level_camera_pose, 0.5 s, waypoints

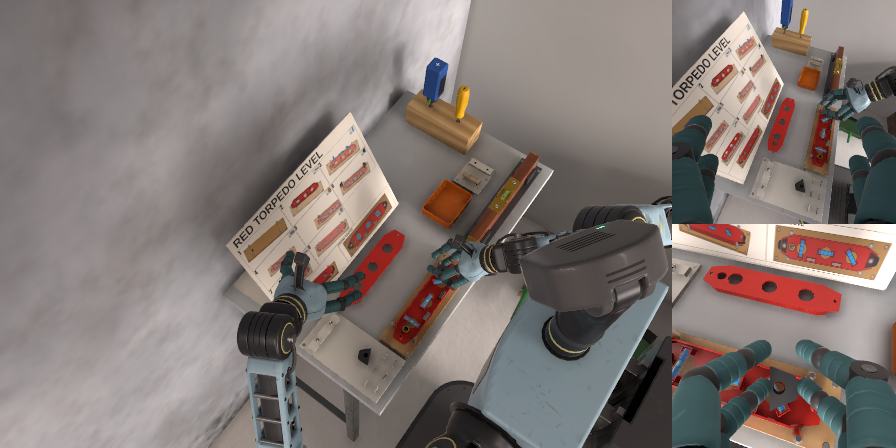R 196 1329 614, -66 71 23, 34 1 94, 19, tips 19 -18 131, 19 17 131, -19 19 131, -19 -19 131. L -57 1024 456, 33 63 70, 93 -9 -35, 112, tips 19 66 131, 19 -66 131, -19 -66 131, -19 66 131. Base. Camera 2204, -3 88 48, 100 3 0
R549832403434571523534501594019t500500500i500500500m500500500r500500500 L486756364533563570593491465112t500500500i500500500m500500500r500500500 B500500500

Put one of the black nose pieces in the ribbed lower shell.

R558835410441568544560500580019i500500499m500492498r500508498
